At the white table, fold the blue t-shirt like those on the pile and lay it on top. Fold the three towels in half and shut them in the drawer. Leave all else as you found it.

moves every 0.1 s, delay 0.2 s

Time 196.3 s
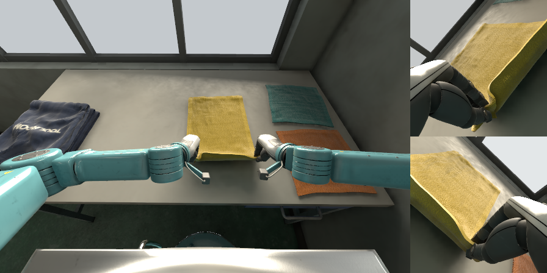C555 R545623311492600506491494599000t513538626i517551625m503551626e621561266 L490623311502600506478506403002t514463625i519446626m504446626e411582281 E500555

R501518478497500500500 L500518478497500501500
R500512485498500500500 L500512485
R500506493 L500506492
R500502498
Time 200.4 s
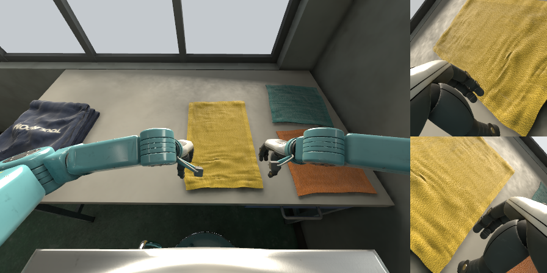C555 R551621304497598478491521597050t515514624i521579626m504579625e624555266 L484621303496598479479479405050t515486625i521420626m504421626e409581281 E500555

B461521455
B460522453
B466518460
B478511475
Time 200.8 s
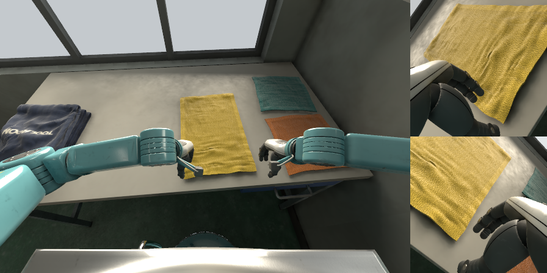C555 R551621304497598478491521597050t515514624i521579626m504579625e624555271 L484621303495598479479479405050t515486625i521420626m504421626e408581282 E500555

hold
hold
hold
hold
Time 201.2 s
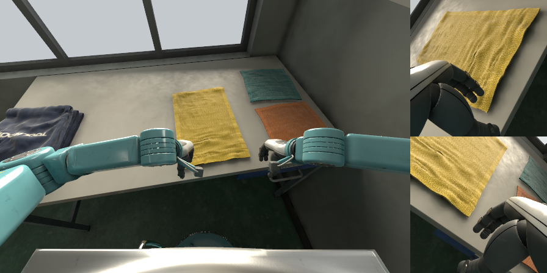C555 R551621304497598479491521597050t515514624i521579626m504579625e624555266 L484621303496598479479479405050t515486625i521420626m504421626e409581282 E500555

hold
hold
hold
R506501498504500500500t500502500i500499500
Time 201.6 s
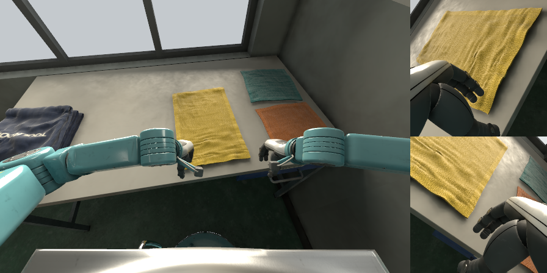C555 R551621304497598478491521597050t515514624i521579626m504579625e624555266 L484621303496598479479479405050t515486625i521420626m504421626e409581281 E500555

R512502496508499500500t500507500i500496500m500498500
R518504494512499501500t500503500i500498500
R521506494515499501500t500506499i500496499m500497499
R522508493516498501500t500499500i500499500m500498500
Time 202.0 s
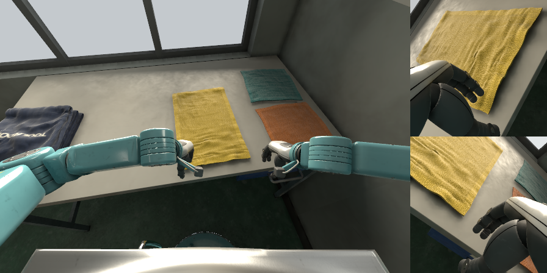C555 R555622303497599486490514599045t515518624i521577626m504579625e626554262 L484621303496598479479479405050t515486625i521420626m504421626e409581281 E500555

R522509493516498501500
R521511493516499500500
R521513494516499500500
R521514495517498501500
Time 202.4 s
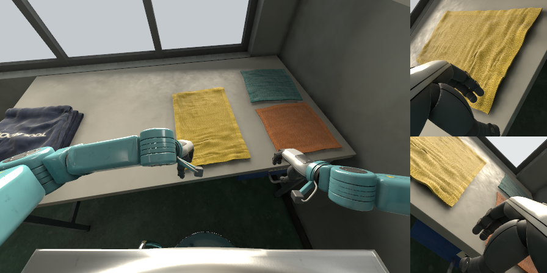C555 R564625301496599509488490599043t515518624i521576625m504576625e632552248 L484621303496598479479479405050t515486625i521420626m504421626e409581281 E500555

R521515495517498501500
R520516495516498501500
R519517495516499501500
R519519495517500502500
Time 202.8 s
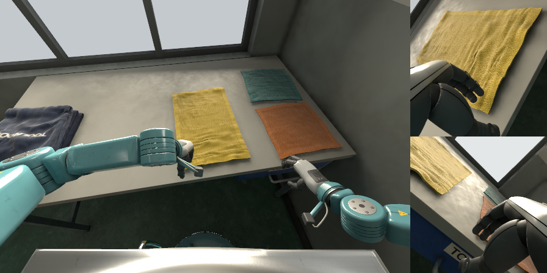C555 R573631299494594532486467593043t515518624i521576626m504576625e634551239 L484621303496598479479479405050t515486625i521420626m504421626e409581281 E500555

R518522495517499502500
R517525496516499502500
R516527496516500503500
R516529497516500503500e485535510
